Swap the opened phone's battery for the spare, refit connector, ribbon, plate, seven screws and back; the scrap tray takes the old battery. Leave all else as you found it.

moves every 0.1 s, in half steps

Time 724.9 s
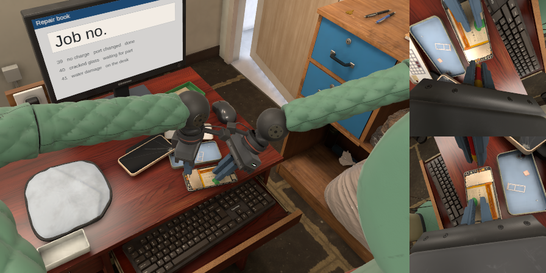C546 R513708412435573479469500595013e662613423 L495700410499600501475500403013e399608336

hold
hold
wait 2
L500502497502546501500e509496508
L500504497502592501500
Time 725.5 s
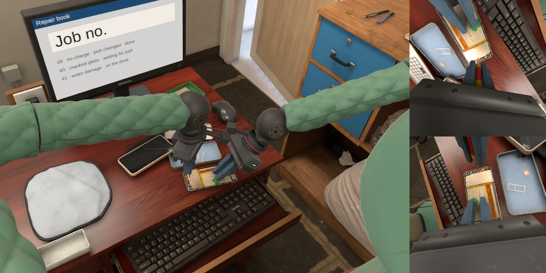C546 R513708412436573479469500595013e662612423 L495700410498600501454500411013e400607336

L498506499500610500500e508486509
L498506499500610500500
L500506497499612502500e508490509
L500506497500614503500
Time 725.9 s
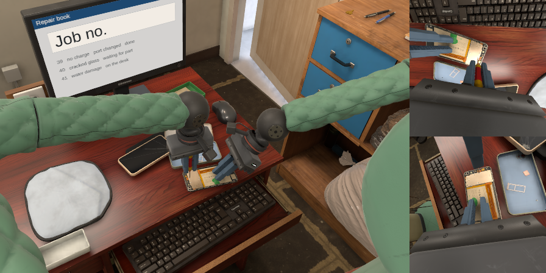C546 R513708412435573479469500595013e662612423 L495700410500600502407501462013e400603337

L500506497500614503500e511488512
L498506499500616500500
L497506497500612500500e506498505
L497506497502614501500
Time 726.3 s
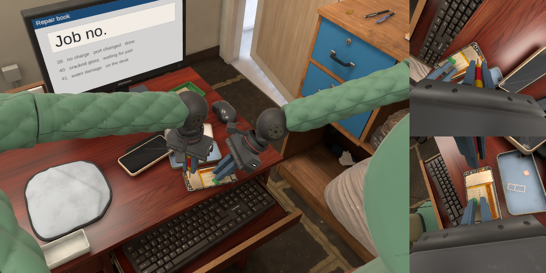C546 R513708412435573479469500595013e662612423 L495700410502600501414501551013e400600337

L497506497502614501500e509492511
L500506497502614501500
R501508496 L500506497502614501500e511496509
L497506497502612501500
